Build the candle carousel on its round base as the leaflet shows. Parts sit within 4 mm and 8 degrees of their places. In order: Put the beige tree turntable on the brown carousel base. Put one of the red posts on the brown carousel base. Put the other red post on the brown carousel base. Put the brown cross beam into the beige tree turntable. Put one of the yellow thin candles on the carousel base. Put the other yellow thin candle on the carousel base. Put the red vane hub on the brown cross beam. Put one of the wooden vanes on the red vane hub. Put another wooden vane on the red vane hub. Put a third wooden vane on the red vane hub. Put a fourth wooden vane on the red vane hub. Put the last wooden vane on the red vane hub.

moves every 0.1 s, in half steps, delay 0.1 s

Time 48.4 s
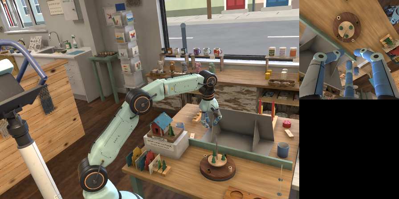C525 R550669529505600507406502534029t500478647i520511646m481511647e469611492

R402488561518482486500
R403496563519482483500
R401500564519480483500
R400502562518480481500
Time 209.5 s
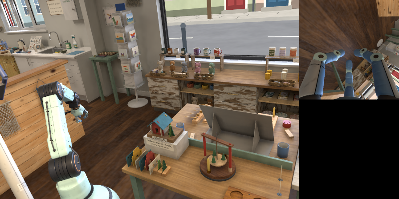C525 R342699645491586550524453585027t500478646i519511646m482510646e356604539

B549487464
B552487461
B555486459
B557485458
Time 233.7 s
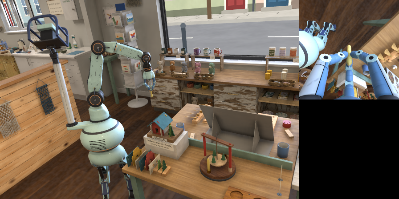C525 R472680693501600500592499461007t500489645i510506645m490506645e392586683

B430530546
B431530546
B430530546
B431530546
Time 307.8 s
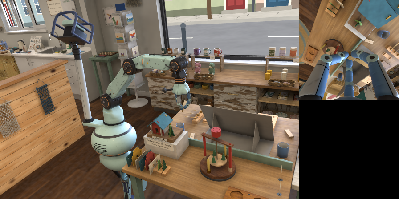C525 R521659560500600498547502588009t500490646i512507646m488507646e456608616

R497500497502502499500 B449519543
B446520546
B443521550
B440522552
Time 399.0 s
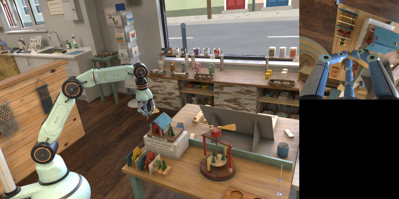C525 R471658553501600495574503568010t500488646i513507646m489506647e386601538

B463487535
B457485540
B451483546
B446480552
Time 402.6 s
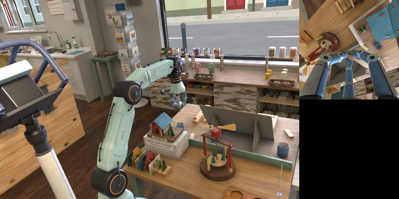C525 R519657558504600498515502599011t500487646i513507646m489506647e460600495

R593496428502524499500
R593498428502526499500
R593504428502526499500
R589514430502522499500m506498497
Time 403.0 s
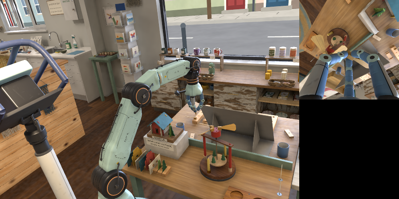C525 R540656542503600499533500595011t500487646i513507646m489506647e470602490

R583526435502520499500m507498497
R565540449500516500500
R543550468499510498500
R521546484499506498500m506499497
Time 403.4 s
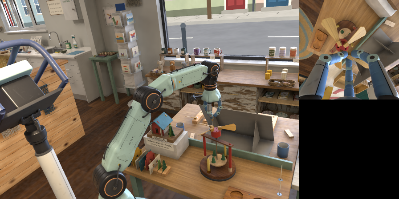C525 R557661529503600500546499589011t500487646i513507646m489506647e481607486

R507532495
R500516500
hold
hold
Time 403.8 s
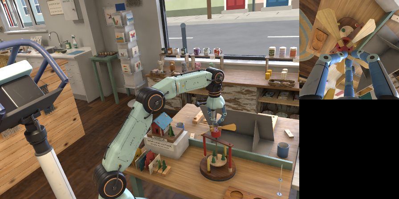C525 R560669526503600500549499587011t500487646i513507646m488506647e483608485

hold
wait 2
R498502501
hold
hold
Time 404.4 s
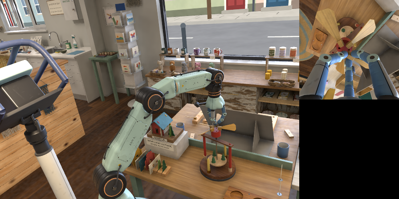C525 R560669527503600500549499587011t500487646i513507646m488506647e482608485

hold
R501502502
R503506501501498502500
R502508499
R501510497499498503500
R500510500
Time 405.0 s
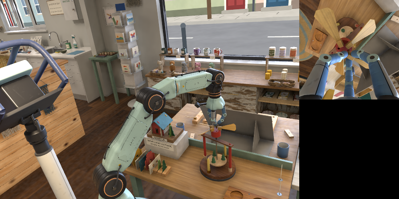C525 R560670527502600500548499588011t500487646i513507646m488506647e483608485

R500510500
R500510500
R502508499503500501500
R504510498
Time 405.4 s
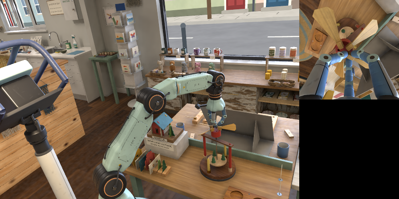C525 R560672527502600499547500588011t500487646i513507646m488506647e483609485

R504510498502500504500
R502506499
hold
Rm506499498
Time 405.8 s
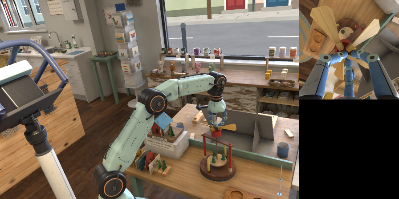C525 R561674527500600501547499588011t500487646i513507646m488506647e485610485

hold
Ri494498497
hold
Ri497499499m503499499
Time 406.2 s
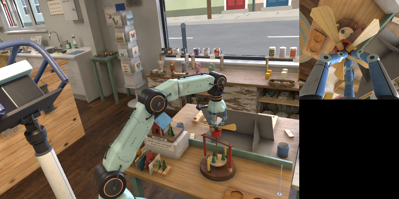C525 R561674526500600501547499588011t500487646i513507646m488506647e485610485

Ri499500500m501500500
Rt500498500i502501500m498501500
Rt500496500i503502500m497502500
hold
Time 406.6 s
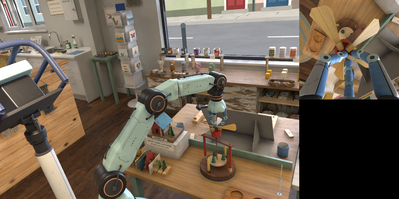C525 R561674526500600501547499588012t500487646i513507647m488506648e485610485

Rm497502500
Rt500499500i499500500m499501499
Rt500499500i499500500
hold
hold
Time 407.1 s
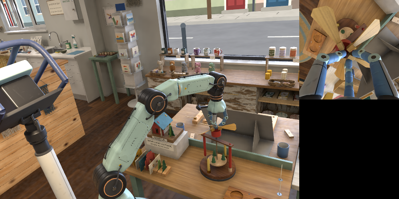C525 R561674526500600501547499588018t500483646i515509646m485508646e485610485

hold
R500486500
R498470501502498499500t500497500i503501500m498502500
R492456506503486497500
R480450513507470495500i502501500
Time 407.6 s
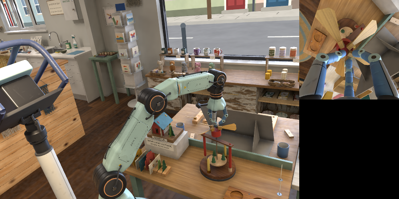C525 R561671527500600501547499588020t500482646i515509646m484509646e484609485

R459458531512450488500
R439470545514430483500
R427484552514418478500
R429496551515414474500
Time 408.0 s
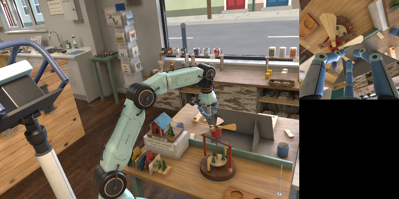C525 R551662534508599512504488599024t500480646i517510646m483510646e474601483

R434504549512412468500
R437506545509412465500
R437508545507414462500
R437512545506416458500
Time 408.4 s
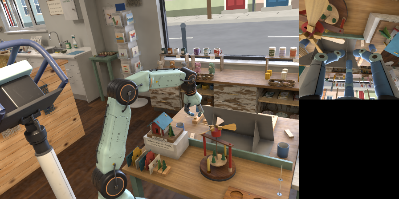C525 R536662546519594528439489579024t500480646i517510646m483510646e456592479

R437514545502418455500
R435514546499420452500
R434516549497424449500
R431518552497428449500
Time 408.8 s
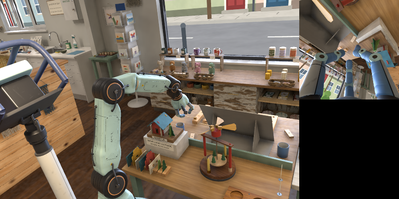C525 R524665555528587542408512536024t500480646i517510646m483510646e444587475

R436518548496442456500
R445516540495458465500
R460512529497472477500
R473506518499484487500
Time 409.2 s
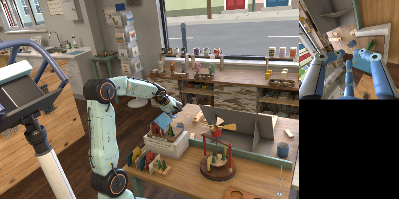C525 R510669566535577553412546491024t500480646i517510646m483510646e436586473

R487502510
R497502503499498498500
hold
hold
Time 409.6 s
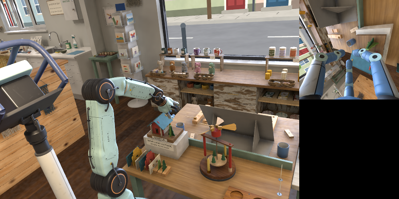C525 R507669568536576554414550487024t500480646i517510646m483510646e434586474

hold
B504501496
B512503489
B520506481
B528509474
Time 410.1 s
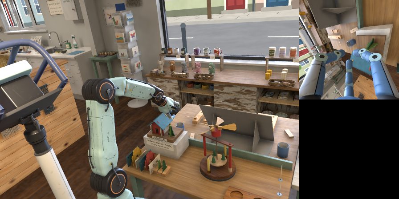C525 R508669567536576554414550488024t500480646i517510646m483510646e433586474

B536510467
B542512461
B549513455
B554514450
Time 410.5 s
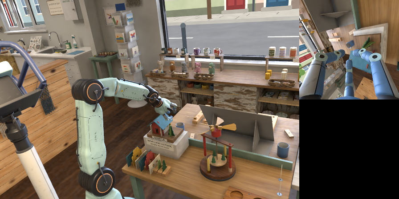C525 R504669564541576550413550496024t500480646i517510646m483510646e420586478

B559515445
B563516441
B565517439
B566517438
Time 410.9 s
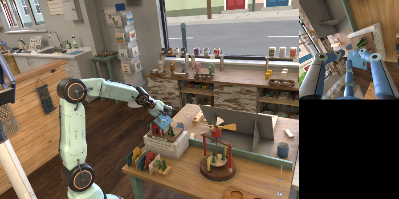C525 R498669559548576544414550509024t500480646i517510646m483510646e400586488

B567517438
B568516438
B567516438
B564516440
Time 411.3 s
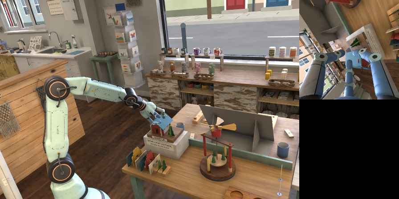C525 R489669554555576534417550525024t500480646i517510646m483510646e380586503

B560516444
B555515448
B550513453
B545512458
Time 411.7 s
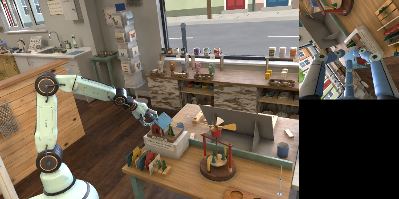C525 R478669552561576522423550541024t500480646i517510646m483510646e364586520

B538511464
B532509470
B524507478
B515504486
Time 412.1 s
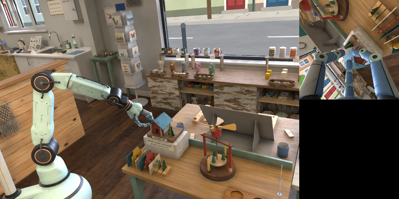C525 R472669551563576515429550549024t500480646i517510646m483510646e355586532

B507502493
hold
R501500497
hold
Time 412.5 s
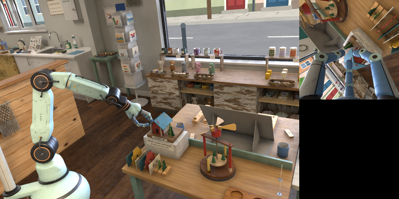C525 R471669551564576513430550551024t500480646i517510646m483510646e353586535

hold
hold
B505498497
B512494493
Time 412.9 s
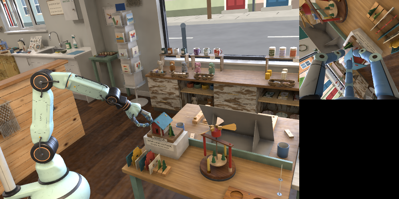C525 R471669551564576513430550551024t500480646i517510646m483510646e353586535

B520491488
B527488483
B533485479
B539481476
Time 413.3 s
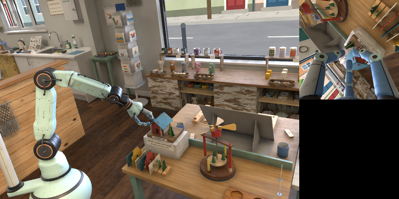C525 R474669553564576512431550553024t500480646i517510646m483510646e355586543

B545478472
B550476469
B553474467
B557472464
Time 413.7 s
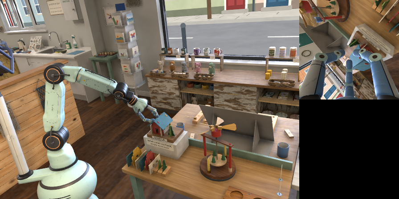C525 R481669563565576506436550559024t500480646i517510646m483510646e362586561

B560470462
B562469461
B563470461
B563469460
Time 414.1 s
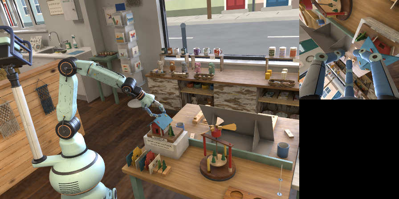C525 R493669573565576499443550566024t500480646i517510646m483510646e374586585

B562469461
B561470461
B559471463
B556473465
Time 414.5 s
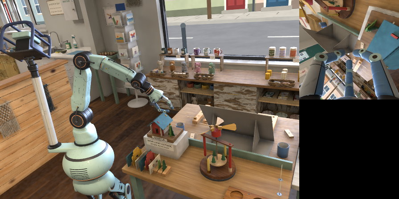C525 R505669583564576491452550572024t500480646i517510646m483510646e389586609

B552475468
B547477470
B542480473
B537483477
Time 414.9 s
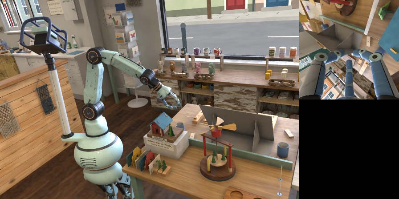C525 R517669590563576484459550576024t500480646i517510646m483510646e404586627

B530486481
B523489486
B516493490
B509496494
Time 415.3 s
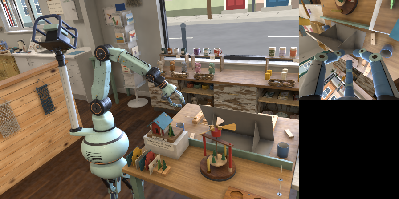C525 R524669593562576480464550579024t500480646i517510646m483510646e413586637

hold
hold
hold
hold
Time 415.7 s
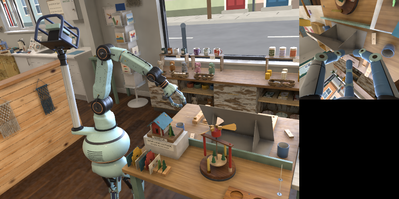C525 R525669593562576480465550579024t500480646i517510646m483510646e415586639

hold
R505506511501500502500
R510514522500498504500
R518526536500496511500
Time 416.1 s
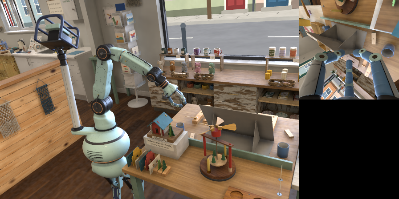C525 R525669593562576480465550579024t500480646i517510646m483510646e415586639

R525536550502494514500
R531544565505490517500
R534552577507486516500
R536558580508482512500
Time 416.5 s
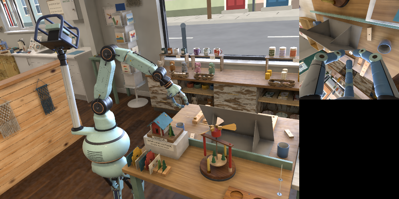C525 R530677605554582484456544578024t500480646i517510646m483510646e422588639

R537560582507482506500
R537560582504480500500
R535562583502480499500
R537564582498482505500
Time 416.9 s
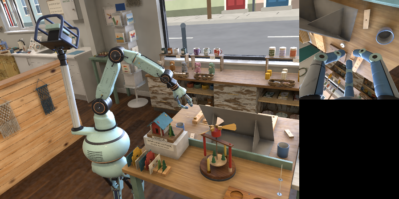C525 R538690623551586494443538573024t500480646i517510646m483510646e433593641

R537566582498482514500
R537568578496482526500
R536568571495484537500
R531566561494488542500
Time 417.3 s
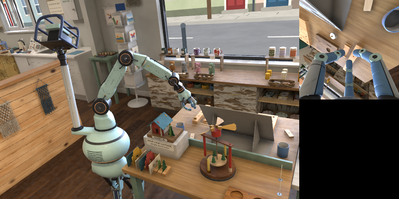C525 R545703639544590498432534565024t500480646i517510646m483510646e447603646

R527566551496490541500
R520564539498492536500
R513558525501494526500
R508544512502498514500
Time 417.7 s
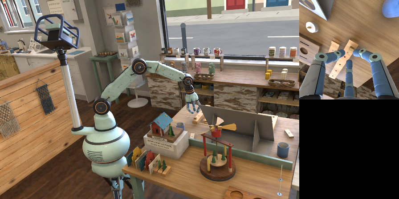C525 R551720652512599497419512557024t500480646i517510646m483510646e464622651

R502530504501500506500
R500514500
hold
hold
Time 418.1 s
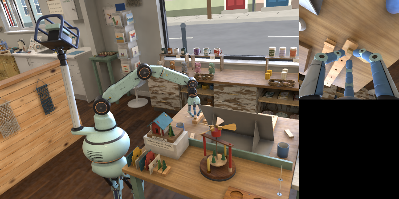C525 R551727654505600497417505556024t500480646i517510646m483510646e469630651

hold
hold
hold
R499500498
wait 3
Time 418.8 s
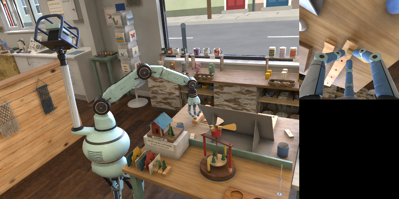C525 R551727654505600497417506556024t500480646i517510646m483510646e469630651

R500508500
R500514500
R498522501500498500500
R498524501
R499520498
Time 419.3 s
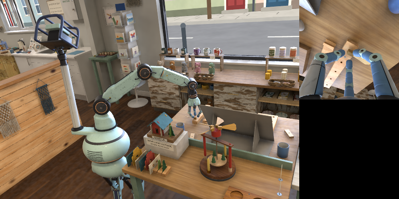C525 R551730654505600497417505556024t500480646i517510646m483510646e470631651

R500516500
R500508500
R500502500
Rt500504500i496498500m504497500
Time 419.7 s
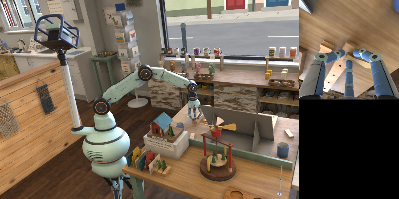C525 R551733654505600497417505555024t500480646i517510646m483510646e470633651

hold
Rt500504500i496498500
Rt500504500i496497500m504498500
Rt500504500i496497500m504498500
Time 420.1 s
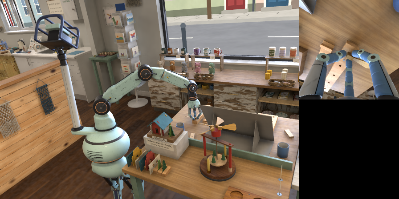C525 R551733654505600497417506555016t500484646i514508647m486508647e470633651

Rt500504500i498499500m502499500
Rt500501500i497499499m502499499
Rt500504498i493497496m507496496
hold
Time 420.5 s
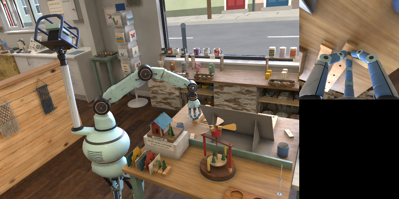C525 R551733654505600497417506555012t500486647i513507647m487507647e470632651

hold
Rm506498497
hold
hold
R502496499503500503500
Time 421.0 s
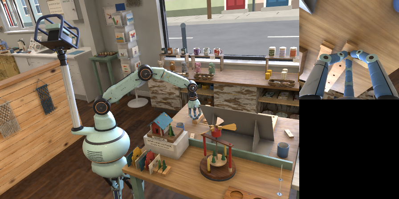C525 R551733654505600497417506555010t500487646i512506646m488506646e470633651

R502490499504500505500
R502480499
R500470500501502502500
R500464500501508502500
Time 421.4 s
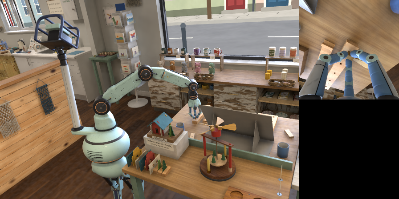C525 R551730654503600499417503555010t500487646i512506646m488506646e471633650

R498464496501518502500
R496460491500544500500m507499498
R494454485500568500500
R490452478500582500500
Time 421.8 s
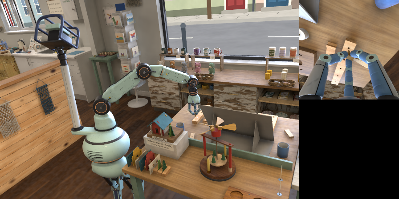C525 R551721652502600499433502574010t500488646i512506646m488506647e469629649

R489456474500590500500t500502499i494499498
R488462473500594500500m507498497
R486468473500594500500i493499497
R486470473500592500500
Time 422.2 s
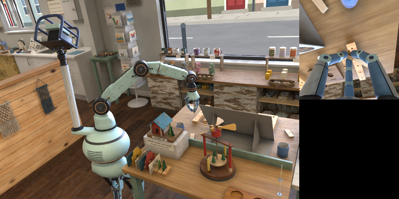C525 R548712647502600499494501600010t500488646i512506647m488507647e465623647

R488470473500594500500
R488474473500594500500
R489476474500594500500
R489476474498594501500
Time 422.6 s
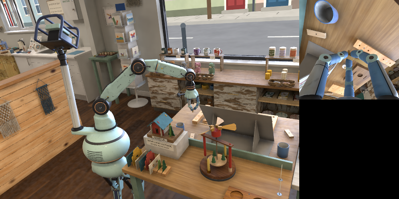C525 R546707641502600499554500584010t500488646i512506647m488507647e462618644

R489476474498594501500t500501499
R486476473499594498500m507499497
R486478473499594498500
R488478473499594498500
